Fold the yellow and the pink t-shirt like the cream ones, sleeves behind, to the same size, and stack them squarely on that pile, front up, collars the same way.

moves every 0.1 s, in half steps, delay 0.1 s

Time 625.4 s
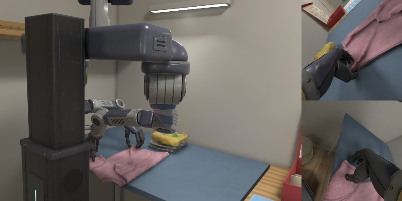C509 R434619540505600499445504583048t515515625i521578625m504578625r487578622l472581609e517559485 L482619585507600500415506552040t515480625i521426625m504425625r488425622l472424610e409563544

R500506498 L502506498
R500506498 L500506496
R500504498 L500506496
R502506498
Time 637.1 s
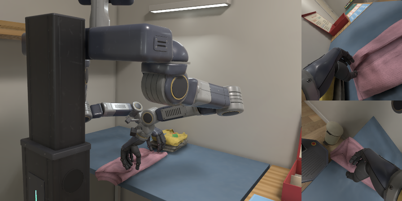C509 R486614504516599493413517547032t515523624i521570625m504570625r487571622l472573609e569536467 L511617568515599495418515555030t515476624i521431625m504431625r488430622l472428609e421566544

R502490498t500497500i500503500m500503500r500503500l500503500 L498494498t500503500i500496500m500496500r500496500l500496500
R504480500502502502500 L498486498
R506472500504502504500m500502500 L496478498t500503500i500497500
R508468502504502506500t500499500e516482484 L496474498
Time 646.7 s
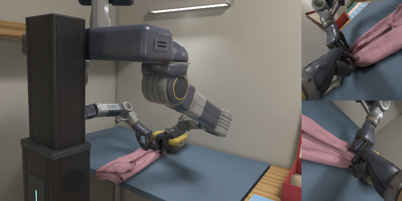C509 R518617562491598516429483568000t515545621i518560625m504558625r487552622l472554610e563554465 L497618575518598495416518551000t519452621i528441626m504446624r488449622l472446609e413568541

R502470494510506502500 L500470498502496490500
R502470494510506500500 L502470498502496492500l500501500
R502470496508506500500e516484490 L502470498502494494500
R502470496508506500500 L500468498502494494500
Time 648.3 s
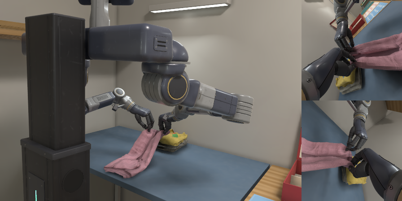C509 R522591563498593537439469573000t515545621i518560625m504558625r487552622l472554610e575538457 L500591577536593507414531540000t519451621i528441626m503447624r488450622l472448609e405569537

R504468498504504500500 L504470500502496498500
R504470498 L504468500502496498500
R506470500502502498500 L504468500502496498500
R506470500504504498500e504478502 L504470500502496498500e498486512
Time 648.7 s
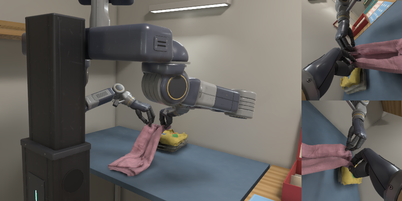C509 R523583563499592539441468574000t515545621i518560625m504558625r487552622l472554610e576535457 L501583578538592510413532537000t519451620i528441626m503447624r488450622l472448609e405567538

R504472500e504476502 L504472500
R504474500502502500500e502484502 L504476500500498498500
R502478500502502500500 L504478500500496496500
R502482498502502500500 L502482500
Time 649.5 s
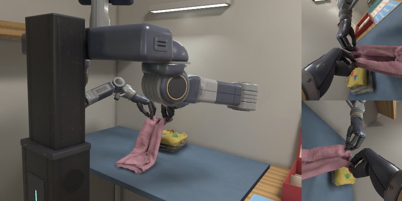C509 R524576564501591542443466575000t515545621i518560625m504558625r487552622l472554610e577530456 L503576579539591512412533535000t519451620i528441626m503447624r488450622l472448609e404565540

hold
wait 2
B505500500
B516501500
B528502500
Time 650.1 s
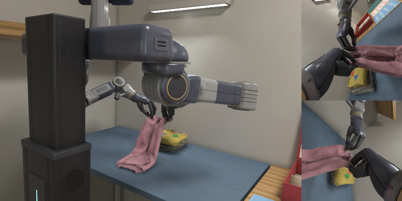C509 R526575567501591542443466575000t515545621i518560625m504558625r487552622l472554610e579530459 L504575581540591512412533535000t519451620i528441626m503447624r488450622l472448609e406565543

B538503499
B543503499
B543503500
B538502500
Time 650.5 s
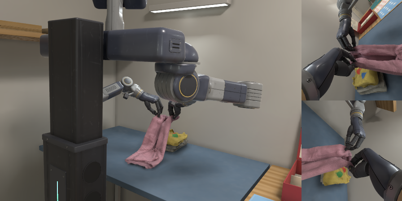C509 R537576582500591541443466575000t515545621i518560625m504558625r487552622l472554610e589530474 L515577597539591512412533535000t519451620i528441626m503447624r488450622l472448609e416564558

B529502500
B517501500
hold
hold
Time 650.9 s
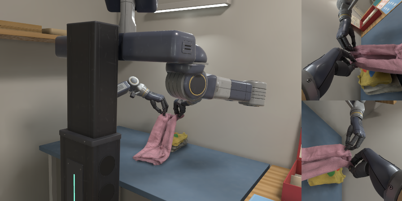C509 R542576589500591541443466575000t515545621i518560625m504558625r487552622l472554610e595529480 L520576604539591512412533535000t519451620i528441626m503447624r488450622l472448609e421565565

hold
hold
hold
hold
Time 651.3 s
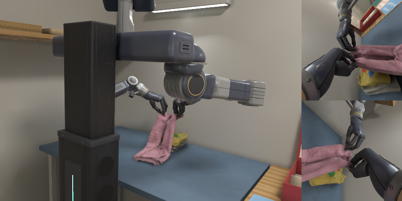C509 R541576588501591542443466575000t515545621i518560625m504558625r487552622l472554610e594530480 L519576603539591512412533535000t519451620i528441626m503447624r488450622l472448609e421565565

hold
hold
hold
hold
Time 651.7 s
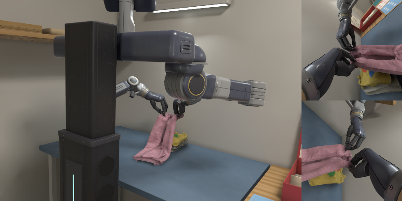C509 R541576588501591542443466575000t515545621i518560625m504558625r487552622l472554610e594530480 L519576603539591512412533535000t519451620i528441626m503447624r488450622l472448609e421565565

hold
R496500502 L498498502
R492498506 L494496506
R490498510500500502500 L490496510
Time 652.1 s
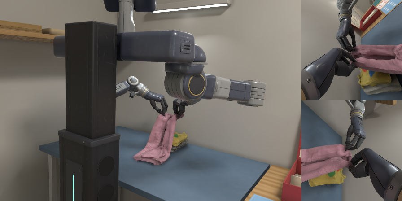C509 R540576589501591542443466575000t515545621i518560625m504558625r487552622l472554610e594530481 L519576604539591512412533535000t519451620i528441626m503447624r488450622l472448609e421564565

R490498514 L488496514498500500500
R490498514 L490498516
R494498514500500502500 L494498514498500500500
R496500512 L498500514
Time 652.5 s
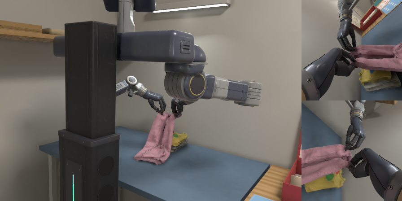C509 R539576593499591541443466575000t515545621i518560625m504558625r487552622l472554610e591531485 L517576608540591510412534534000t519451620i528441626m503447624r488450622l472448609e421563566

R500502512498500502500 L500502514498500502500
R502506512 L502506514
R502510512498500502500 L502508514
R506510514 L504510512498500502500
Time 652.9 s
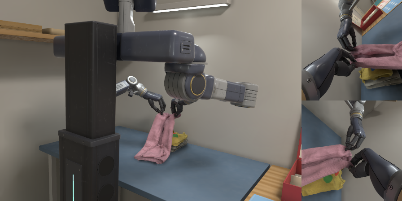C509 R539577597498592540444466575000t515545621i518560625m504558625r487552622l472554610e589533487 L517577611539592509412534534000t519451620i528441626m503447624r488450622l472448609e423562568

R508510514 L506510512
R506510510498500500500 L508510510
R506508504 L506508506
R504502500
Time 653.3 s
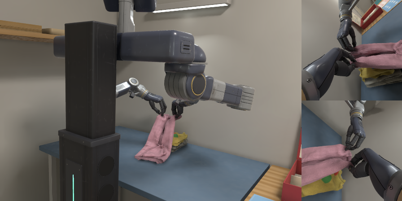C509 R540580600498592538444467576000t515545621i518560625m504558625r487552622l472554610e587535489 L518580614538592508412533534000t519451620i528441626m503447624r488450622l472448609e425561569

L500498498
hold
hold
R502502498500502502500 L502502500498500500500
R504504502 L504504502498500502500
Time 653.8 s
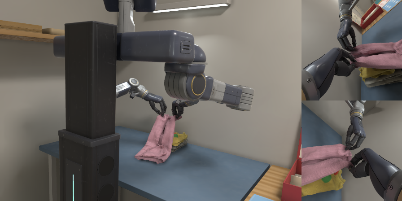C509 R540580600498592538444467576000t515545621i518560625m504558625r487552622l472554610e587536489 L518580614538592508412533533000t519451620i528441626m503447624r488450622l472448609e426561569

R506508504498500502500 L508506504498500502500
R508510504498498504500 L510510506496500502500
R512514506498500504500 L510514508496500502500
R512514506496500504500 L510516508496500502500
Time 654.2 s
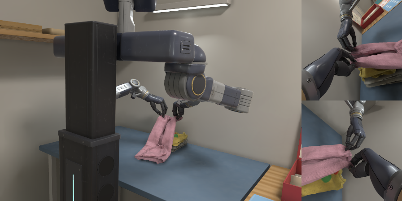C509 R542582601495593537445467576000t515545621i518560625m504558625r487552622l472554610e585539490 L520582616537593505411533533000t519451620i528441626m503447624r488450622l472448609e429560571

R512516506496500504500e488512510 L510516506496500502500
R512516506498500504500e488514508 L510516506496500502500
R512516504498500504500e488516508 L512516506496500504500
R512516504496500504500e486514510 L512516506496500504500
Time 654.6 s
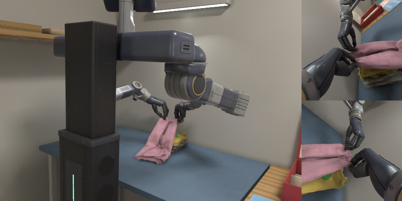C509 R545586603492594535446467577000t515545621i518560625m504558625r487552622l472554610e583542492 L522586618535594502411533531000t519451620i528441626m503447624r488450622l472448609e433559572

R512516504496500504500e484516510 L510516506496500502500
R512518504498500504500e486514510 L510516506496500502500
R512518502496500504500 L512516504496500504500
R512516500 L512516502496502504500
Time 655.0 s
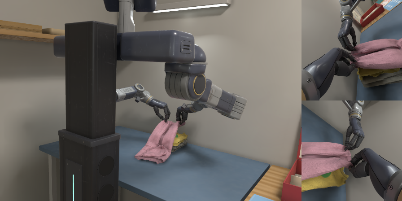C509 R547591605489594532446468578000t515545621i518560625m504558625r487552622l472554610e580545494 L525591620533594498410532531000t519451620i528441626m503447624r488450622l472448609e437558574

R512516500498500502500 L510518502496500502500
R512518500496500504500 L510518502496500502500
R508520500496500504500 L508520502496500504500
R506520500496500502500 L506518500498502504500
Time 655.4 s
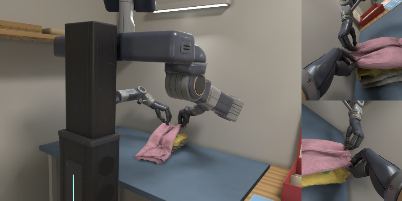C509 R550596606486595528447469579000t515545621i518560625m504558625r487552622l472554610e578547495 L527596621530595494410531530000t519451620i528441626m503447624r488450622l472448609e442557575

R506518500496502502500 L504518498498502502500
R506514498 L502516498498500502500
R504510498498500502500 L502512498498500502500e514490506
R502506498 L502506498
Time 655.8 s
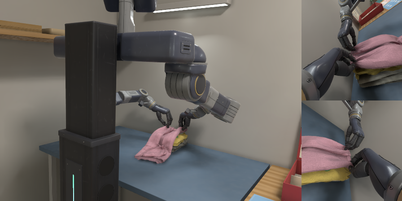C509 R551599606485595526448470580000t515545621i518560625m504558625r487552622l472554610e575548497 L528600622529595492409530530000t519451620i528441626m503447624r488450622l472448609e444556576

L500502498500500502500
R500500496
hold
hold
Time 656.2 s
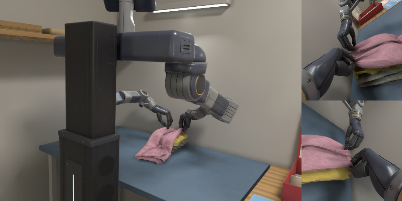C509 R551600606485595526448470580000t515545621i518560625m504558625r487552622l472554610e575548497 L528600622528596492409529530000t519451620i528441626m503447624r488450622l472448609e445556576

hold
hold
hold
R500496494
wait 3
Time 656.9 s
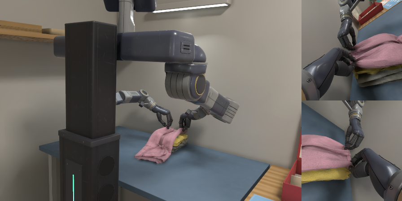C509 R551600606485595526448470580000t515545621i518560625m504558625r487552622l472554610e575548497 L528600622528596492409529530000t519451620i528441626m503447624r488450622l472448609e445556576

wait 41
R500500496498502498500 L500500498500500502500
R502504496496502498500 L498502500500502504500
R502504498494500498500 L498504500502502504500
R502504498494500498500 L498504500502500504500
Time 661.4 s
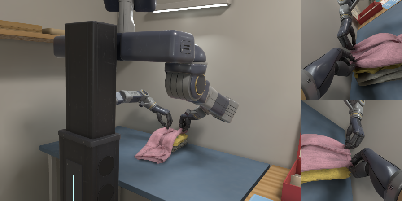C509 R551601606486596523448473581000t515545621i518560625m504558625r487552622l472554610e574548498 L528601622526596492409527531000t519451620i528441626m503447624r488450622l472448609e446555576

R502504496496502498500 L498504500500500506500
R502504496496502498500t504525487 Lt501477487
Rt503517492i502484494m500492497r500502500l500502500 L500500498t500485492i492517493m501504498r500498500l500497500
R500498496t501501500i502493498m500498499r500506500l500506500 Lt497502500i493508497m501498500r500493500l500495500
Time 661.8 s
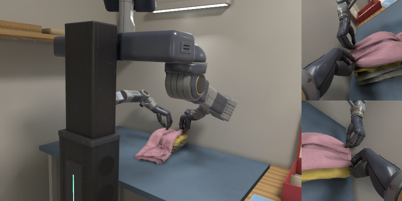C509 R552602606487597520448476582000t515545621i519560626m504559626r487553622l472555610e574547499 L527602623523597492408525531000t518451620i527441626m503447624r488449622l472447609e447554577

Rt500489503i502500500m500501500r500508500 Lt497514504i494500499m501493501r500493500l500490500
Rt499487503m500502500r500507500l500506500 Lt498517504i496499499m501494501r500492500
Rt499488503i500502500m500502500l501504500 L500496496t499516503m501495500r500495500l500494500
Rt499494501i500501500 Lt500507501m500498500
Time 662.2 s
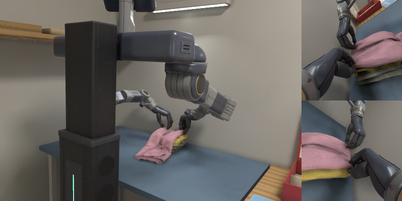C509 R552602606487597520448476582012t515533624i521560625m504560626r487561622l472562610e574547499 L527602623523597492408525531012t515467624i521440625m504439625r488440622l472438609e447554577

Rt500499500 Lt500501500
Rt500499500i500502500m500502500r500502500l500503500 Lt501500500i500498500m500499500r500497500l500498500
Ll500498500
R500496496t500499500 Lt500501500
hold
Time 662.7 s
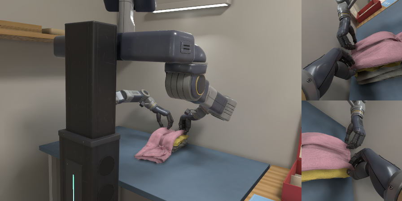C509 R552602606487597520448476582016t515531625i521562625m504562626r487563622l473565610e574547499 L527602623523597492408525531016t515469624i521438625m504438625r488437622l472435609e447554577

Rt500498500i500503500m500503500r500503500l500502500 Lt500502500i500498500m500497500r500498500l500497500
Lt500502500
Ri500502500r500502500 L500496496i500498500
hold
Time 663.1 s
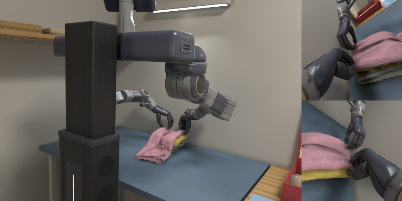C509 R552602606487597520448476582021t515529625i521565625m504565626r487566622l473567610e574547499 L527602623523597492408525531020t515471624i521436625m504435625r488435622l472432609e447554577

R498496496t500497500i500502500m500502500r500502500l500503500 Lt500503500i500497500m500498500r500497500l500498500
hold
Lt500502500
hold
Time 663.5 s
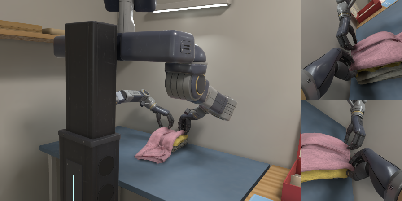C509 R552602606487597520448476582026t515526625i521567625m504567626r487568622l472570610e574547499 L527602623523597492408525531025t515473624i521433625m504433625r488432622l472431609e447554577

Rt500498500i500503500m500502500r500502500l500502500 Lt500502500i500498500m500497500r500498500l500497500
R500496496 L498496496
Ri500502500r500502500 Lt500502500
hold
L500496498
R500492496 L500492498
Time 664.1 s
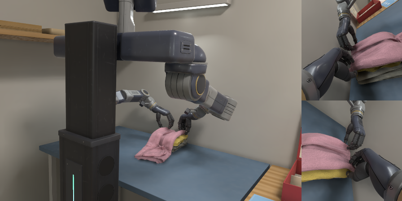C509 R552601606487597520448476582029t514525625i521569625m504569626r487570622l472572610e574546499 L527601623523597492408525531030t515475624i521431625m504430625r488430622l472428609e447554577

R500486496 L502486496
R500478496 L500480496
R500474496 L498476496
R500474496 L500474496
